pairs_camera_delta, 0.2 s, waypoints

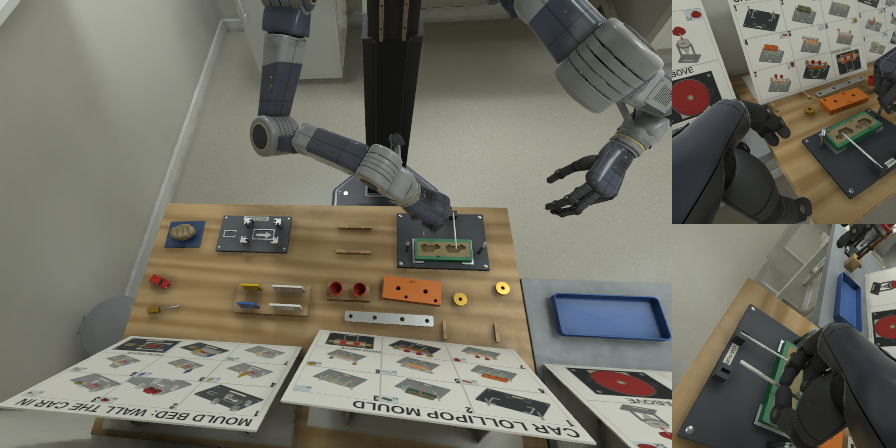R 210 -9 816, 9 46 88, 99 9 -15, 0, tips 18 39 106, 19 53 107, 7 45 64, -10 42 57, -22 41 52. L 461 -66 744, -51 35 79, 29 -79 54, 66, tips 15 -7 124, 24 -87 125, 6 -87 125, -10 -40 66, -21 -39 59. Base. Camera 1647, -10 -46 -88

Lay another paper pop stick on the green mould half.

R: position x=+20 y=+18 z=+41 rotation rx=-0.5 ry=-1.6 rz=-4.1 grip=+1 thumb thumb_x=+0 thumb_y=+3 thumb_z=-2 index index_x=+0 index_y=-3 index_z=-2 middle middle_x=+0 middle_y=+0 middle_z=+0 ring ring_x=+0 ring_y=+0 ring_z=+0 little little_x=+1 little_y=-1 little_z=+1 | L: position x=+0 y=+0 z=+0 rotation rx=-0.4 ry=-0.6 rz=-0.6 grip=+1 thumb thumb_x=+0 thumb_y=+0 thumb_z=+0 index index_x=+0 index_y=+0 index_z=+0 middle middle_x=+0 middle_y=-1 middle_z=+0 ring ring_x=+0 ring_y=+0 ring_z=+0 little little_x=+0 little_y=+0 little_z=+1 | base forward=+0 left=+0 turn_left=+0.0
